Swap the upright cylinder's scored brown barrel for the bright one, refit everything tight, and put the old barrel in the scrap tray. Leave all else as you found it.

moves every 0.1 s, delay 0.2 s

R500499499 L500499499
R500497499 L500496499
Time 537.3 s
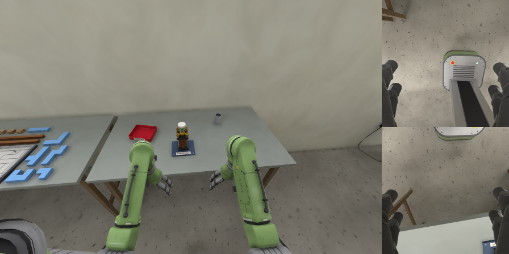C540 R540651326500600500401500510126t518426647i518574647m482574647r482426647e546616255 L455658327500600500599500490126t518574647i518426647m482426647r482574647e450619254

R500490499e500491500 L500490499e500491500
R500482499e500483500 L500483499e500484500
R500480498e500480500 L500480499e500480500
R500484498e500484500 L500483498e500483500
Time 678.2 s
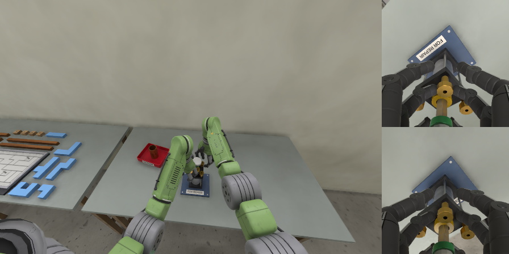C540 R517666370494599490583500444024t518480647i518520647m482521647r482479647e534603301 L495666349507599510417500556026t518521646i518479647m482482645r482518645e463632276

R501500498501503500500t500501499i500498499m500498499r500502499 L499500499500503500500t500496501m500498501
R505501496501530500500t500503498i500494497m500493497r500507497 L496501501500530500500t500498499i500504498m500504499r500496499
R507501494500547500500t500506497i500490495m500488495r500512495 L493502503500547500500t500495498i500509497m500511497r500489497
R507500492500553501500t500507497i500490496m500487495r500513495 L493501505500553500500t500492496i500513495m500516495r500484495
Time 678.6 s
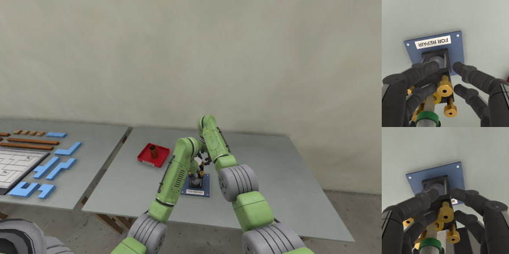C540 R516666371495599490588500453014t518485646i518514646m482519646r482482646e534603301 L495666349506599511412500547014t518516647i518485646m482480647r482520646e463632276

R506500491501554500500 L495500506500554500500
R505500490500554500500t500502500m500488496 L496499507500554500500t500496499
R503498491500543500500i500499500 L498497506501543500500
R501495495500522500500 L499494502501522500500t500504502i500495502m500505499r500495499
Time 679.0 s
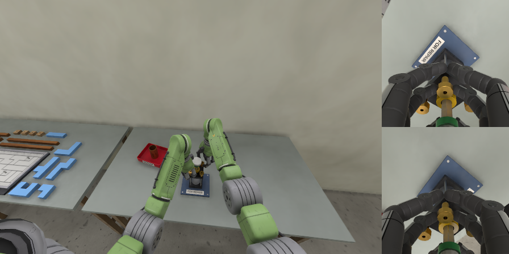C540 R518666368489599496537500407000t518491643i518506642m482517646r482482646e538614294 L493666351512599504463500593000t518509643i518496642m482482646r482518646e462628280

R501493498 L500493499i500494503
R501494499500501500500 Lt500502501i500496502m500507498r500493498
L500495498501500500500t500497499i500504499m500512496r500488496
R500495498 Lt500495498i500507497m500514495r500486495
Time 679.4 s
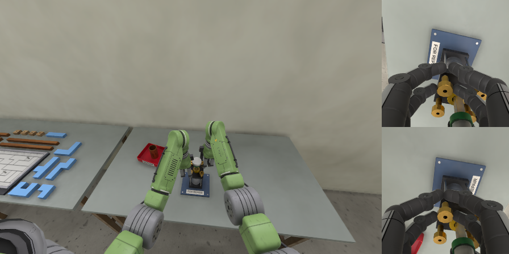C540 R519665366489599499508500400000t518491644i518506642m482518646r482482646e538616291 L493665352512599501491500600005t518512645i518491645m482481647r482518647e462626281

hold
R501496498t500500499r500512496 L500497499t500510502i500486503m500499499r500501499
R501498498500499501500t500494501i500506502m500495498r500506498 L500499498t500516503i500480504m500493500r500507500
R501500498t500486503i500516504m500504500r500496500 L500501498t500516502i500479503m500489499r500512499
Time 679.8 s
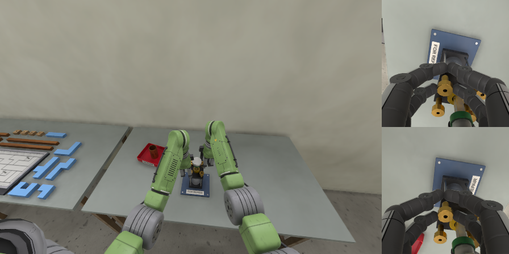C540 R519665366489599499508500400000t518491644i518506642m482518646r482482646e538616291 L493665352512599501491500600000t518509644i518495643m482482647r482518647e462626280

Rt500483503i500521504m500509500r500491500 Li500488501r500510500
Rm500510500r500491500 Lm500496500r500504500
R500501499m500507500r500494500
R500501499m500503500 Lm500501500
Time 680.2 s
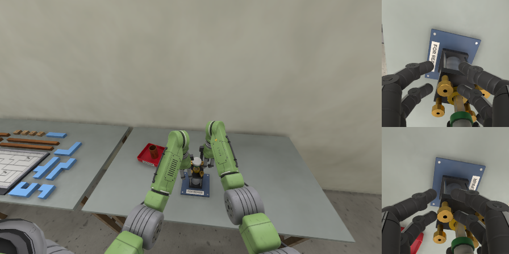C540 R519665367488599499509500400030t518476646i518522646m482523646r482476647e538616292 L493666353512599502491499600037t518527647i518474647m482472646r482528646e462626281

R502500498 L498500500
R505500497 L495499500
R509500497 L491499499
R512499499500499500500t500504500i500496500m500497500r500504500 L488499497500499500500t500496500i500504500m500504500r500496500
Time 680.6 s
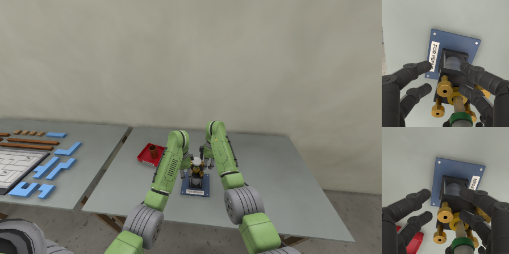C540 R519666367488599499509500400038t518473647i518527647m482528646r482472647e539616291 L492666353512599502491500600038t518527647i518473647m482472646r482528646e461626281

R513499502500495500500t500510500i500490500m500491500r500509500 L488499494500494500500t500491500i500510500m500509500r500491500
R510499506500487500500t500502500i500497500m500498500r500503500 L490499492500487500500t500498500i500503500m500502500r500498500
R504499510500476500500t500505498i500492498m500492498r500508498 L496500488500476500500t500495498i500509497m500508498r500492498
R498499512500468499500t500504500i500497500m500497500r500503500 L502500486500468500500t500497500i500504500m500503500r500497500
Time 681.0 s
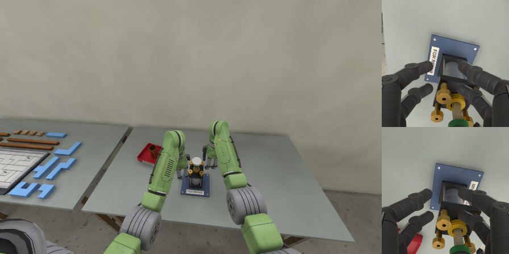C540 R524666368488599498514500401026t518479647i518522647m482523646r482477647e541614293 L487666352512599502485499599027t518521647i518479647m482477646r482523646e459627279

R492499510500467500500i500496500m500496500r500504500 L508500488499467500500m500504501r500496501
R490499506501472500500m500497501r500503501 L509499492499472500500t500497501i500501501m500503501r500497501
R494499502501484500500t500501500i500497500m500498500r500503500 L506499496500484500500t500498500i500504499m500504499r500496499
Ri500500501m500501500r500500501 Lt500499500i500501500m500501500r500499500
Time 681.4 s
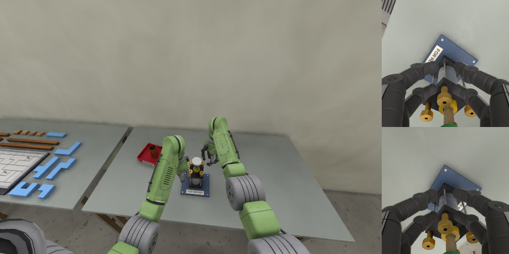C540 R522666373491599493559500420018t518483647i518517646m482518646r482482646e539607300 L489666347510599507440500580019t518518646i518483647m482482647r482518647e460631274

Rm500499500r500501500 L501499498
hold
R500499498500500500500r500501500 Li500499500
Ri500499499 Lm500501500r500499500
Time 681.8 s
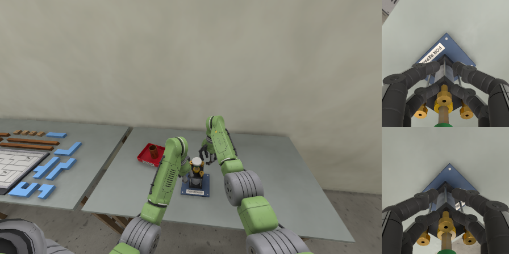C540 R522666373491599492563500422018t518483647i518517647m482518646r482483647e538606301 L490666347510599508437500577016t518517646i518484646m482483647r482517647e460632274

R493499499 L507500499
R483499500 L517500498
R475500499 L525499499
R470500495 L530499501
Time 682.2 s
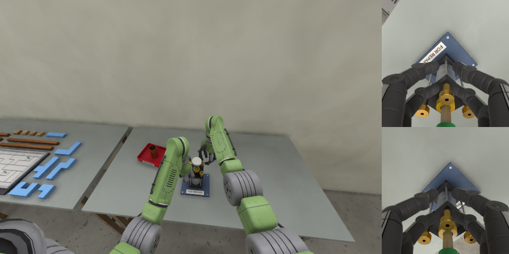C540 R519666373491599492563500423017t518483647i518516646m482520647r482484647e537606301 L493666347509599508437499577017t518517646i518484646m482484647r482520647e461632274

R479501488m500484498 L521501507r500485497
R497500482m500476496 L504502515r500477495
R514500481m500481496 L486500516r500480495
R523500485i500502501m500490497 L476498511r500492498
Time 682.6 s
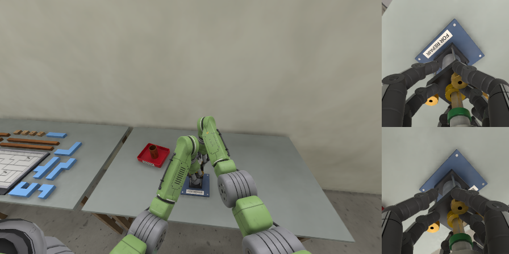C540 R513666368491599493563500423015t518483646i518514646m482515646r482484647e534608298 L499666352509599508437500577015t519515646i518484646m482484647r482516646e465630279

R529499493m500501500 L472499502500500500500r500501501
R531499500m500506501 L469500497r500505501
R522501510r500514496 L477501489m500514497r500505501
R505503517m500504501r500525495 L495501483m500522495
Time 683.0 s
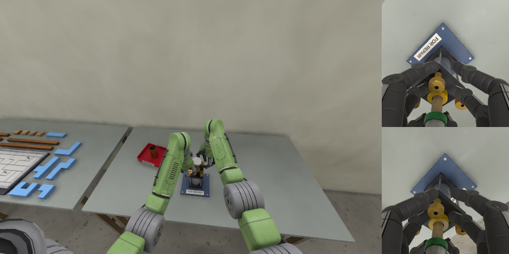C540 R522665367490599493563501423017t518483646i518516647m482513645r482462650e539611295 L489666353510599507437501578017t519517646i518484646m482466650r482514646e461630279

R487501516r500524494 L514501483m500519495
R477499510r500512497 L525500488m500504499
R472498503r500500501 L529499494m500498501
R470499496r500495502 L530498499m500496502
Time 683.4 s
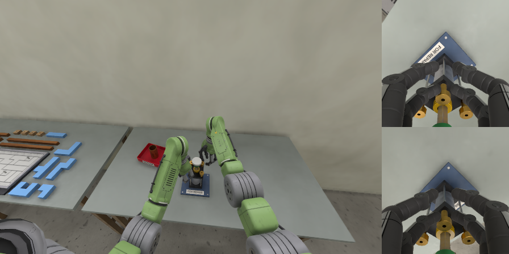C540 R519666373491599492563499422017t518483646i518516647m482519647r482489645e537606301 L492666347509599508437500577017t519517646i518484646m482488645r482519647e461632274

R478500487m500485497 L520500507m500497501r500485497
R496500481m500476496 L503501515r500476495
R513500481m500480495e509511483 L486501516r500479495
R523500485m500491498r500499500e512505487 L476499511r500488497e496497505
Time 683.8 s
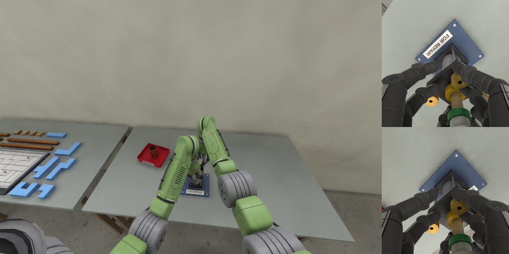C540 R512666369491599493563500423015t518483646i518514646m482519647r482485647e534608298 L500666351509599507437500577016t519515646i518484646m482484647r482519647e465630279

R529499493m500501500 L472499502r500501501
R531500500m500506502 L469500497r500506502
R523501510r500514497 L477501490m500514497
R505503518r500525495 L495501483m500522495r500504501
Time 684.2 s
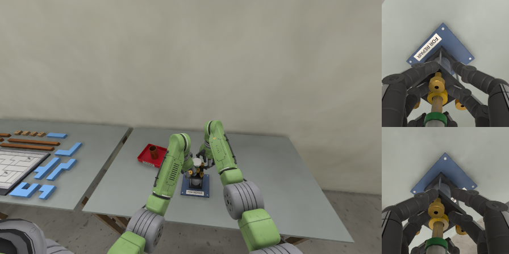C540 R524667368490599493563501422017t518483646i518516647m482514646r482463650e539611295 L488667353510599507437501578017t519517646i518484646m482468650r482514646e461632280

R488502517r500525494 L514501483m500519495
R477499510 L525500488m500504499
R472498502r500501500 L529499494m500498501
R470499495r500495502 L530498499m500495501
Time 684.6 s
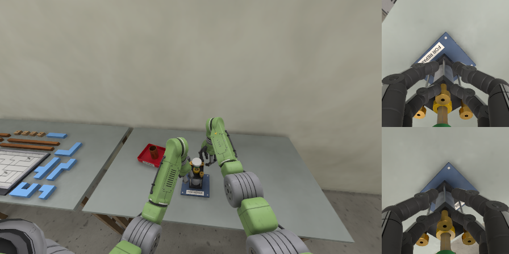C540 R518668373492599492563499422017t518483646i518516647m482524648r482490644e537607301 L493668347509599508436499577017t519517646i518484646m482488645r482524648e461633274

R478500486m500485497r500494502 L521500506m500497501r500486497
R496500481m500477495 L503501515r500477495
R513500482m500480495 L486500517r500480494
R523500486m500494498 L476499512r500488496
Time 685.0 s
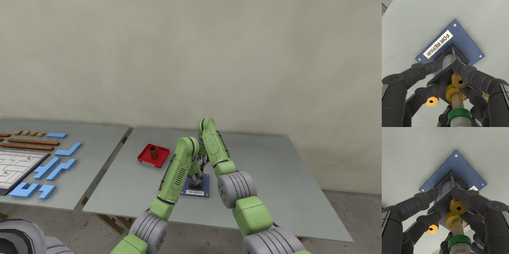C540 R512668369491599493563500423016t518483646i518516646m482519647r482485646e534609298 L500668351509599507437500577015t519515646i518484646m482484646r482519647e465632279

R529499494m500502501 L471499503r500500501
R531499500m500505502 L469500497r500505502
R522501509r500514497 L478501489m500515497r500506502
R504502517r500526495 L495501482m500523495r500504501
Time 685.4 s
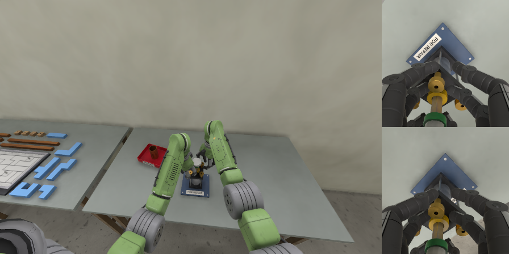C540 R522667367490599493563501423017t518483646i518516647m482515646r482463650e539612295 L489668353510599507437501578017t519517646i518484646m482465650r482512645e461632279

R488501517r500524494 L513501483m500520495
R477499511r500513496 L524500488m500506498
R472499502r500500501 L529499495m500498501
R469499495r500495502 L531499499m500495502
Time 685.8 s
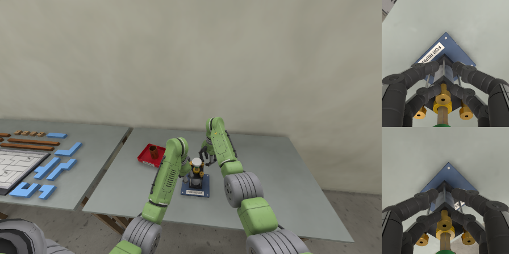C540 R519668373491599492563499422017t518483646i518516647m482519647r482489644e537607301 L492668347509599508437500577017t519517646i518484646m482489645r482518647e461634274

R478500487m500485497r500494502 L521500506r500486497
R496500481m500477495 L503501515r500477495
R514500481m500481495 L486501516r500480495
R523500486 L476499511
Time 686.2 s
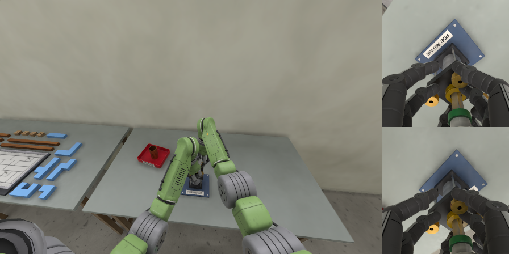C540 R512668369491599493563500423016t518483646i518515646m482519647r482484646e534609298 L500668351509599507437500577015t519515646i518483646m482484647r482519647e465632279

R529499494m500501500 L471499503r500501501
R531499500m500505502 L469499497r500505502
R522501509m500506502r500514497 L478501489m500514496
R504502517r500525495 L495501483m500522495r500503501
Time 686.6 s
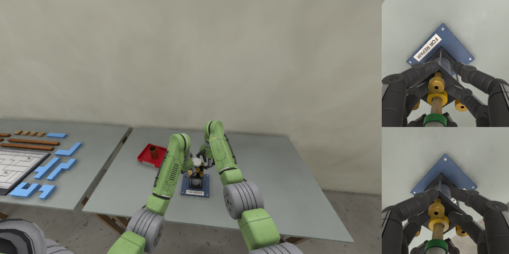C540 R524667368490599493563501422017t518483646i518516647m482514646r482463650e539612295 L488668352510599507437501578017t519517646i518484646m482467650r482514646e461632279

R487501516r500524494 L514500483m500518495
R477499510r500511497 L525500488m500505499
R472499502r500499500 L529499494m500498501
R469499496r500495502 L530499499
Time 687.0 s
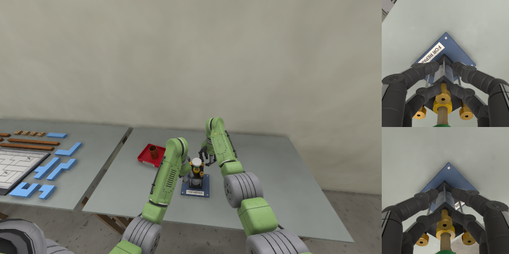C540 R519668373491599492563499422017t518483646i518516647m482519647r482489645e537607301 L492668347509599508437500577017t519517646i518484646m482488645r482519647e461634274

R478500487m500485497r500495502 L520501507m500497501r500485497
R496500481m500477495 L504501516r500476495
R513500481m500479495 L487500516r500479494
R523500485m500494499 L476499511r500491497
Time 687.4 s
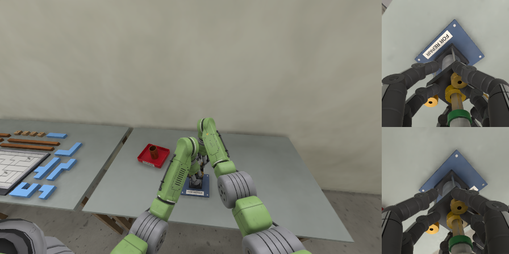C540 R512668369491599493564500423013t518483646i518513645m482519647r482484647e534609298 L500668351509599507436500577015t519514646i518483646m482484646r482520647e465632279

R529499492i500506502m500502501 L471499503r500501500
R531499500i500502500 L469499496r500505502
R523500512m500504501r500512497 L478502487m500513497
R508501524r500524495e504494512 L495502479m500523495e495501482
